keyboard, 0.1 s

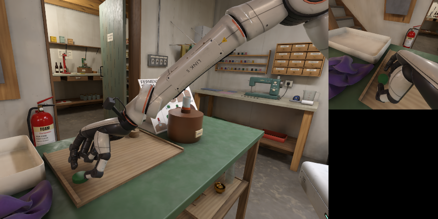R -230 310 432, -29 87 -41, -80 0 60, 32, tips 22 29 159, 22 103 161, 9 62 105, -14 57 94, -30 55 84. Camera 341, 1 25 97, 100 -5 0

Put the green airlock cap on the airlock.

> f4 x1
